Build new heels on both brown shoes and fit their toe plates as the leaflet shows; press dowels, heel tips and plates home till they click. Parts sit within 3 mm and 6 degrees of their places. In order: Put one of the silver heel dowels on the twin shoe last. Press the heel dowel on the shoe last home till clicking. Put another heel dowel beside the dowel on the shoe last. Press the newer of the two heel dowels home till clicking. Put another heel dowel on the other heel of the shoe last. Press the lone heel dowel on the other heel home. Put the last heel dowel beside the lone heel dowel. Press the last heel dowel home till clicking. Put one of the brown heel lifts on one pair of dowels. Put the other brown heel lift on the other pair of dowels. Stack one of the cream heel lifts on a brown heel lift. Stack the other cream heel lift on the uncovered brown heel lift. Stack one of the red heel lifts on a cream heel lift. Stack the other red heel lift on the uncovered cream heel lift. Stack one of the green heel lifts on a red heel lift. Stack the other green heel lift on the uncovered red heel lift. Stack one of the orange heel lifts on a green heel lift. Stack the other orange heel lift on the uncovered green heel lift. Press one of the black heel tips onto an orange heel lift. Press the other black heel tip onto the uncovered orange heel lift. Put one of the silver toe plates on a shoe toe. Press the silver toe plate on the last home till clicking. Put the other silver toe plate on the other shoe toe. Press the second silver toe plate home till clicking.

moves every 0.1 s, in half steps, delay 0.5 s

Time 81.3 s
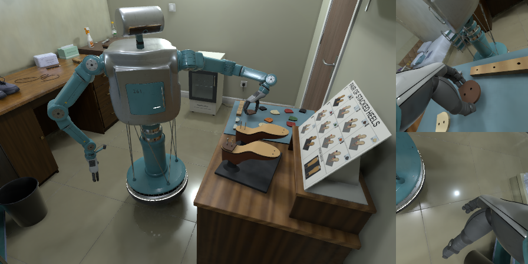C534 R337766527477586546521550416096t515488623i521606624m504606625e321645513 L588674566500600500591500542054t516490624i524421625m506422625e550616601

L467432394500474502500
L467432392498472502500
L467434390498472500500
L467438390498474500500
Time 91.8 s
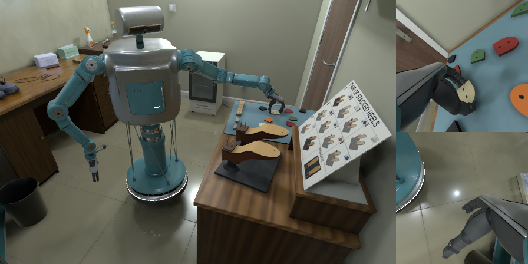C534 R337767527477586546521550416096t515488623i521606624m504606625e321645513 L633682581501600500401501488051t515489624i523423625m507423625e540631603

L434446394500514500500t500493500i500503500e506492501
L432444392500514502500e513490494
L433444390500516502500e523488484
L433444390500518502500e531484475
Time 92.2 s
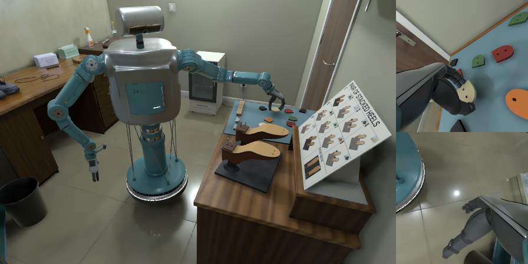C534 R337766527477586546521550416096t515488623i521606624m504606625e321645513 L630675577501600500401501488051t515488624i523423625m507423625e539630605

L433444390500518502500e536482470
L432442392500518502500e541478463
L433444390500520502500e547470454
L433444390500522502500e551462446
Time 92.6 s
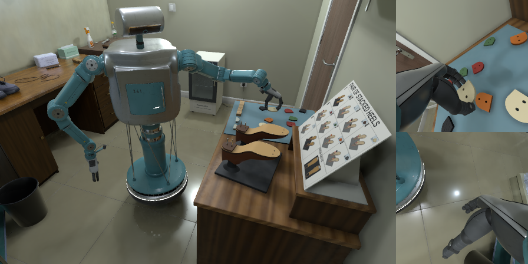C534 R337767527477586546521550416096t515488623i521606624m504606625e321645513 L617664556502600500400502497050t515488624i524423625m507423626e539629606

L432444392500520502500e554452441
L432448392500520502500t499494500i500503500e553440434
L431454390500520502500e550426428
L429462387498520500500
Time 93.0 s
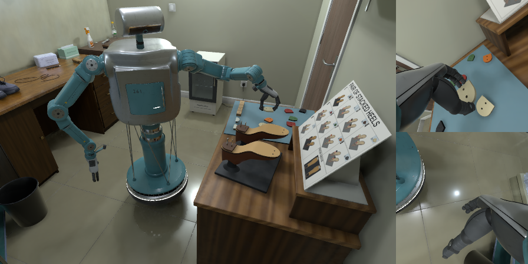C534 R337767527477586546521550416096t515488623i521606624m504606625e321645513 L603652534501600500400501510050t515488624i524423625m507423626e546625600

L428474385498518500500
L428484383500518502500
L428492383500518502500e511380394
L428498383498516502500
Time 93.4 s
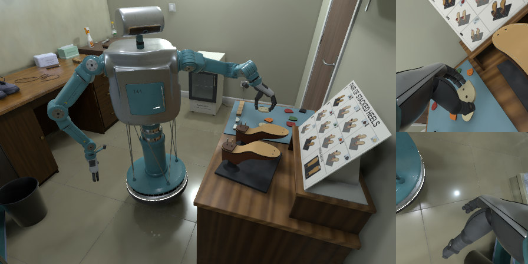C534 R337767527477586546521550416096t515488623i521606624m504606625e321645513 L589641512501600500403501524050t515488624i524423625m507423626e557615587

L426500381498516502500
L426500381498514502500
L434502396498510502500
L451502422498508502500
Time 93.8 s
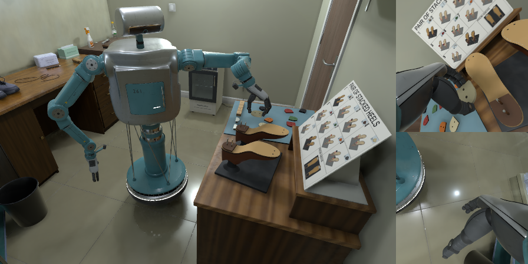C534 R337767527477586546521550416096t515488623i521606624m504606625e321645513 L573635488501600500407501537050t514488624i524423625m507423626e565594569

L472502454
L489500480
hold
hold
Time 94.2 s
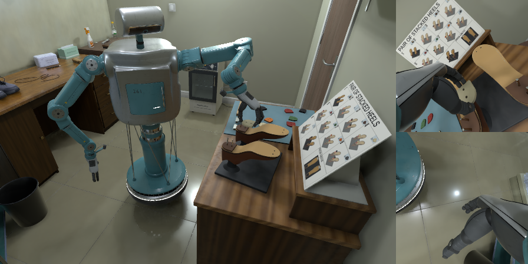C534 R337766527477586546521550416096t515488623i521606624m504606625e321645513 L558635464501600500411501547050t514488624i524423625m507423626e560573544

Lt501494500
hold
hold
hold
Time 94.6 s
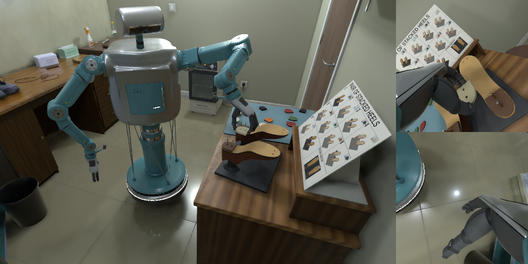C534 R337767527477586546521550416096t515488623i521606624m504606625e321645513 L551635453501600500413501549050t514488624i524423625m507423626e555569532

L483504495
L466508488
L453512481
L449512480500498500500e479500460
L452510483
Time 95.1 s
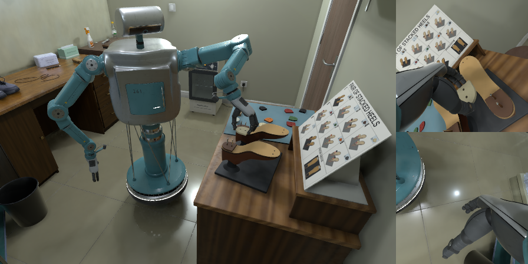C534 R337767527477586546521550416096t515488623i521606624m504606625e321645513 L551635453500600499413501550051t514488625i524423625m507423626e555569533

L462510485500498500500
L479512490
L492516497
L500518500
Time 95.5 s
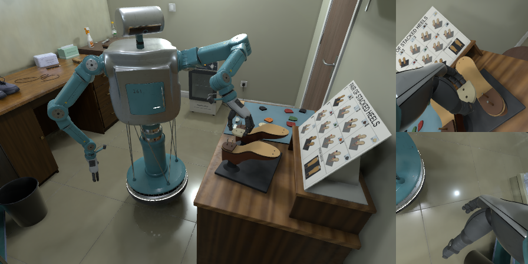C534 R337767527477586546521550416096t515488623i521606624m504606625e321645513 L545637451501600499413501550051t514488625i524423625m507423626e553568528

L500518500
hold
L500504500
hold
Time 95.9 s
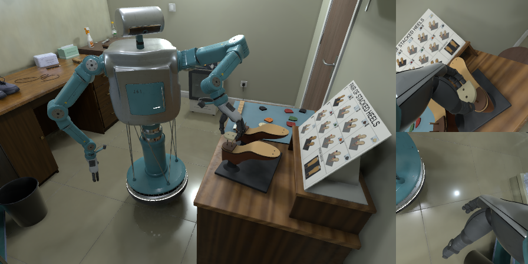C534 R337767527477586546521550416096t515488623i521606624m504606625e321645513 L537639448501600499413501548051t514488625i524423625m507423626e549568522

hold
L500510500
L500518500
L500524500
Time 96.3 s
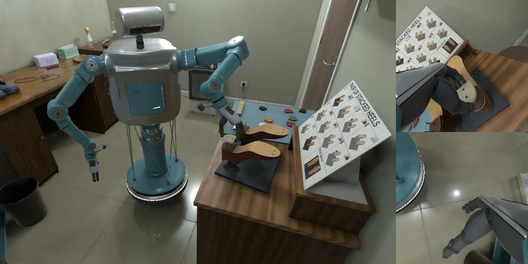C534 R337767527477586546521550416096t515488623i521606624m504606625e321645513 L537642448501600499413501548051t514488625i524423625m507423626e549570521

L500524500t502494500m499504499
L500524500
L500522500
L500516500
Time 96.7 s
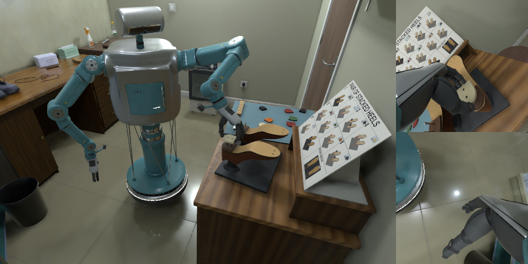C534 R337766527477586546521550416096t515488623i521606624m504606625e321645513 L537643448501600499413501548051t514488625i524423625m507423626e549570521

L500508500t500495500i500502500m500502500
L500504500t500498500i500501500m500501500
Lt500501500i500499500m500499500
Lt500501500i500499500m500499500
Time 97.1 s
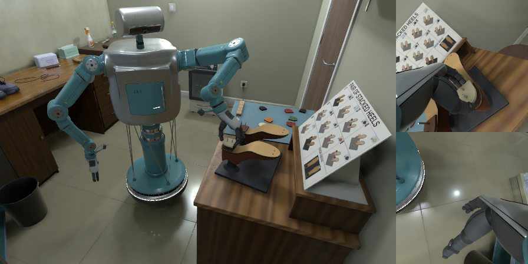C534 R337767527477586546521550416096t515488623i521606624m504606625e321645513 L537648448501600499412501548050t515488625i524423625m506423625e549572519

Lt500502500i500498500m500498500
Lt500503500i500497500m500497500
hold
Lt500501500i500496500m500496500
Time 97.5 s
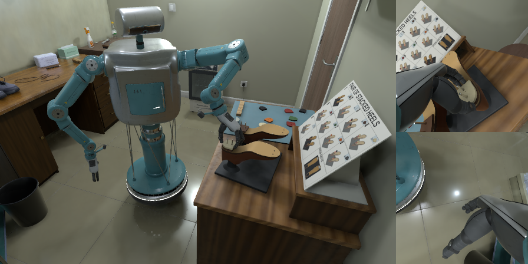C534 R337766527477586546521550416096t515488623i521606624m504606625e321645513 L537650448501600499413501548051t515489625i524423626m506423626e549573519

Lt500498500
hold
hold
L500476500
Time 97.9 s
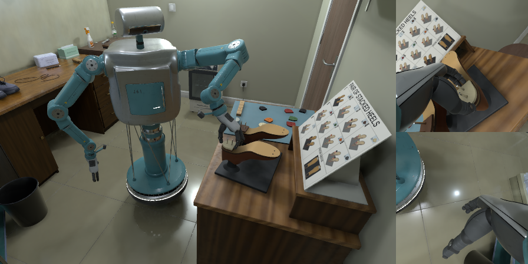C534 R337767527477586546521550416096t515488623i521606624m504606625e321645513 L537650448501600499413501548055t515491625i524421626m506421626e549573519

L500454500
L500442500
L503446507
L521456530500504500500
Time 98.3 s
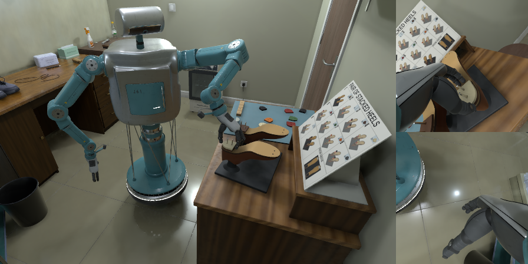C534 R337767527477586546521550416096t515488623i521606624m504606625e321645513 L537650448501600499413501548059t515491625i524417626m506417626e549573519

L544466561500510500500
L563478587500516500500
L571488600502520500500e562556637
L574496605502524500500
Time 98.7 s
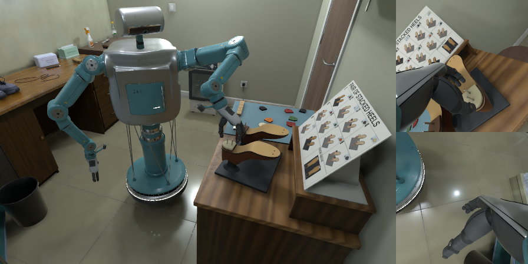C534 R337766527477586546521550416096t515488623i521606624m504606625e321645513 L537641448501600499413501548058t515490625i524417626m506417626e549569521

L576500607502526500500
L574502607500528500500
L572504607500530498500
L574510605502532498500e460650607
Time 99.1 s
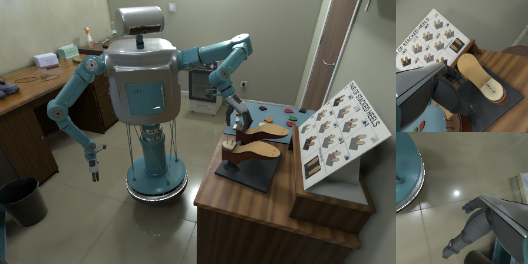C534 R337767527477586546521550416096t515488623i521606624m504606625e321645513 L547635462501600499417501556058t515490625i524417626m506417626e557569537

L574518605502532498500e447620592
L574532605502532500500
L571546602502532498500
L568560596502532498500
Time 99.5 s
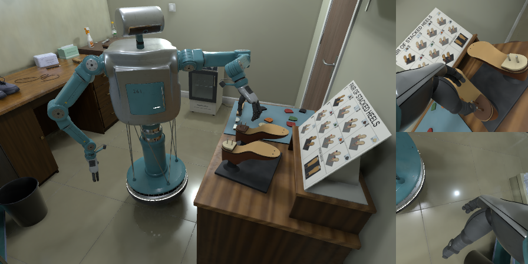C534 R337767527477586546521550416096t515488623i521606624m504606625e321645513 L563634483500600498429501571058t515490625i524417626m506417626e565593569

L563572589502530498500
L561578586502528498500
L559578586502526498500
L560578584502524498500
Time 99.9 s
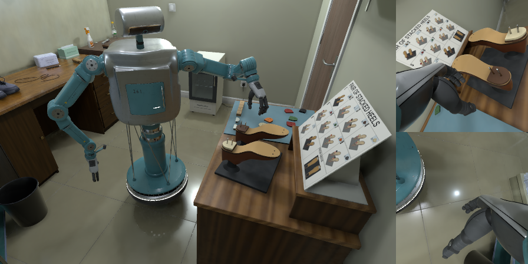C534 R337767527477586546521550416096t515488623i521606624m504606625e321645513 L578639505500600498447501585058t515490625i524417626m506417626e555620589

L557576580500520498500
L545560565500514498500
L531540544502510498500
L514518521
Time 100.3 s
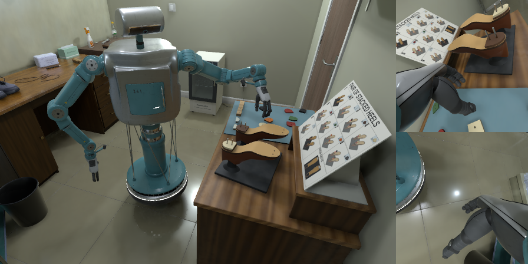C534 R337767527477586546521550416096t515488623i521606624m504606625e321645513 L591654523500600499466501594058t515490625i524417626m506417626e544630598

L505506505
L500500500500500500500
L500500500
hold
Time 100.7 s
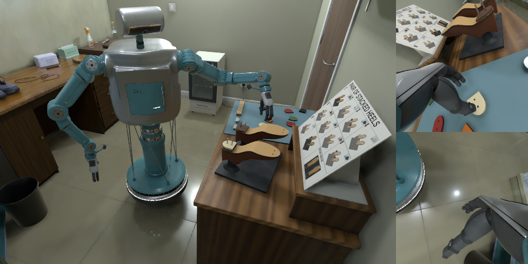C534 R337766527477586546521550416096t515488623i521606624m504606625e321645513 L602668538500600499479501598058t515490625i524417626m506417626e541633601

hold
L500520498
L498540498
L498550500
L500546502
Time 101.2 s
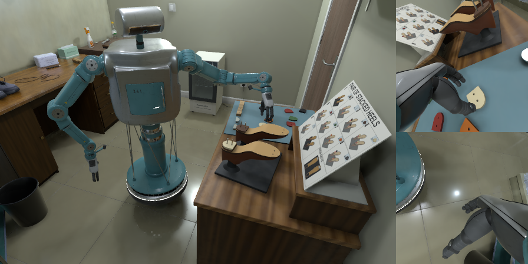C534 R337766527477586546521550416096t515488623i521606624m504606625e321645513 L603669540500600499480501598058t515490625i524417626m506417626e541633600

L500538500
L500528500
L500518500
L500512500
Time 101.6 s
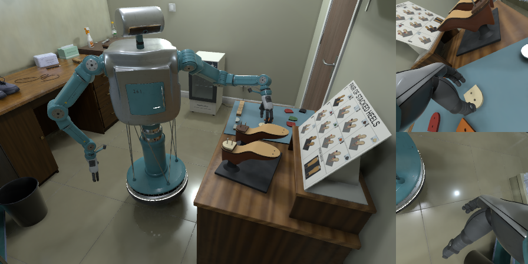C534 R337767527477586546521550416096t515488623i521606624m504606625e321645513 L603674540500600499480500598058t515490625i524417626m506417626e541634600

hold
hold
Lt500498500i500503500m500503500
Lt500496500i500505500m500505500
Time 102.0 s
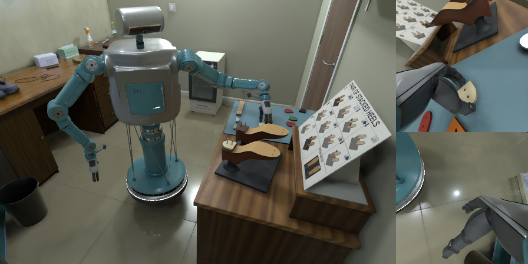C534 R337767527477586546521550416096t515488623i521606624m504606625e321645513 L603682540500600499480501598058t515490625i524417626m506417626e539637599

hold
Li500505500m501505500
Lt500496500i500505500m501505500
Lt500501500i500506500m500505500
Lt500497500i500501500m500501500
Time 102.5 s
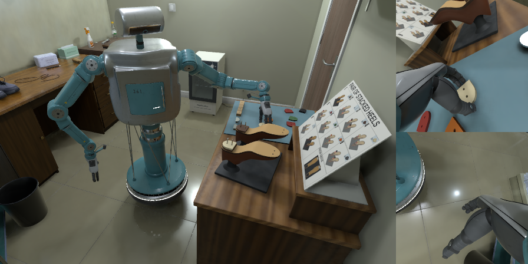C534 R337767527477586546521550416096t515488623i521606624m504606625e321645513 L603682540500600500480500598057t515490625i524418626m506418626e539637598

Lt500493499i499501499m500501499
hold
Li500502499m500502499
L500498500i500503500m500503500
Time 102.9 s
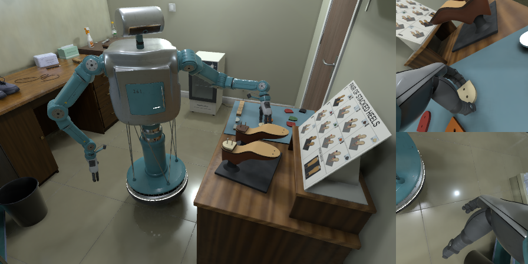C534 R337767527477586546521550416096t515488623i521606624m504606625e321645513 L603682540500600500480500598052t516490625i524423626m507423626e539637598

L500480500
L499456496500498500500
L486442477500492500500
L471436456500484500500
L460430440500474500500
L455424433500466500500
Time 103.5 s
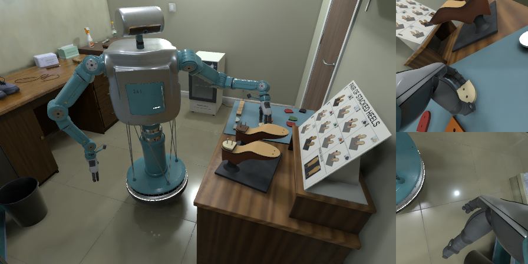C534 R337767527477586546521550416096t515488623i521606624m504606625e321645513 L603682540500600500480500598051t515489624i524423625m507423625e539637598

L452420428500460500500
L451418426498456500500
L451418426498454502500
L453420426498454502500
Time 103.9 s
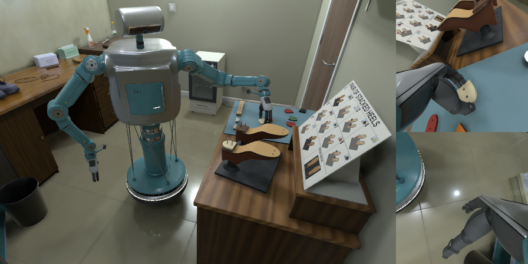C534 R337766527477586546521550416096t515488623i521606624m504606625e321645513 L600672535500600500475500597051t515489624i524423625m507423626e540635600

L453420424500454502500e565440445
L449426422500456502500
L444444417500460502500
L443466412498466502500
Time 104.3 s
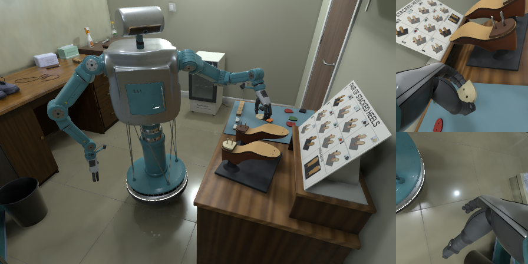C534 R337766527477586546521550416096t515488623i521606624m504606625e321645513 L590656521501600500449500586051t515489624i524423625m507423626e542633598

L454484429498476500500
L468496451500486500500
L484502477500494502500t501494500m499504499
hold
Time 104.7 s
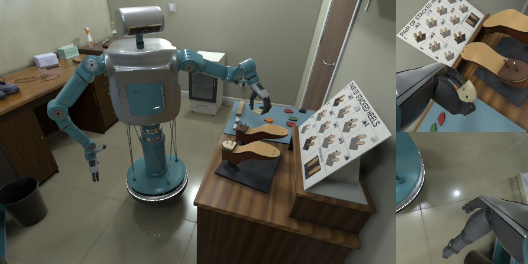C534 R337766527477586546521550416096t515488623i521606624m504606625e321645513 L580639505501600501425500566051t515489624i524423625m507423626e555622587

hold
L500500500
hold
hold
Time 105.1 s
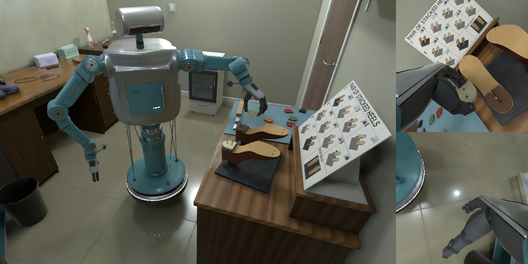C534 R337767527477586546521550416096t515488623i521606624m504606625e321645513 L570635491501600501414501551051t515489624i524423625m507423626e564602574

hold
L477506490500498500500
L455512478
L446516474
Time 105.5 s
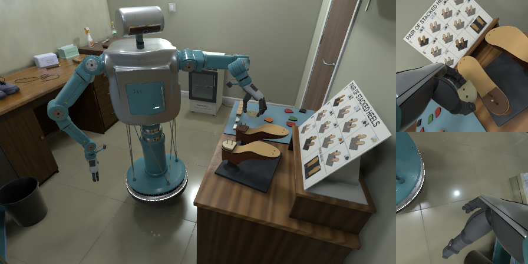C534 R337767527477586546521550416096t515488623i521606624m504606625e321645513 L569635490500600500413500550051t516489624i524423625m506423625e564601573

L451516477
L470516486
L489518494
L498518500
L500518502
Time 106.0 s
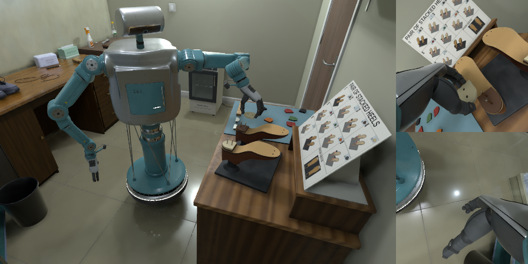C534 R337766527477586546521550416096t515488623i521606624m504606625e321645513 L565636488500600500413500549051t516489624i524423625m506423625e565596570

hold
L500504500
hold
hold
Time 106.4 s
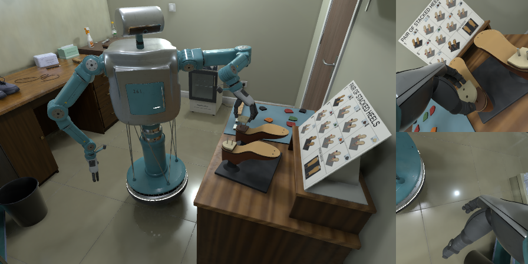C534 R337767527477586546521550416096t515488623i521606624m504606625e321645513 L558640485501600500413500549051t516489624i524423625m506423625e565588565

L502490500
L504476503
L519464510t499494500
L533464520
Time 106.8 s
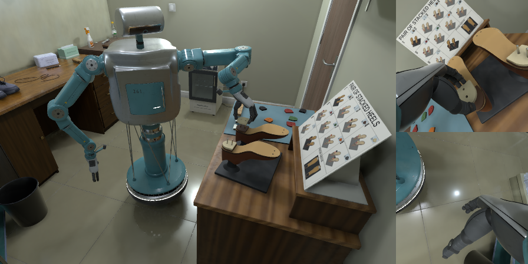C534 R337767527477586546521550416096t515488623i521606624m504606625e321645513 L558642485501600500413500549051t516489624i524423625m506424625e565588565

L538478523498500500500
L533494520
L518502511
hold
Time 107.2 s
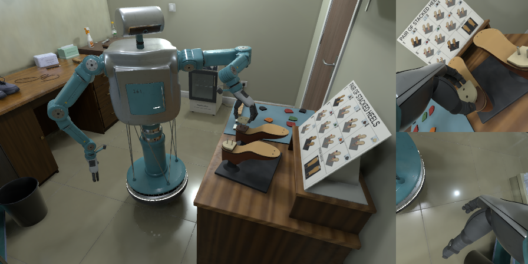C534 R337767527477586546521550416096t515488623i521606624m504606625e321645513 L559640485500600500413500549051t516489624i524423625m506424625e565589565

hold
hold
hold
hold
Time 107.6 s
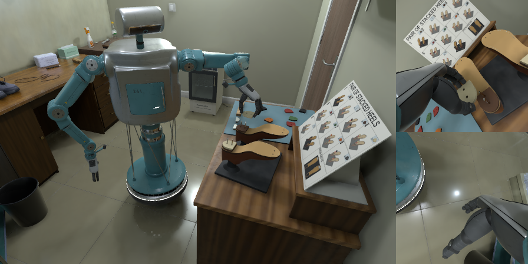C534 R337766527477586546521550416096t515488623i521606624m504606625e321645513 L565635489500600499413501549051t515489625i524424625m506424625e564599571

hold
L484506489
L469512480500498500500
L463516479
L467516482
L480516488
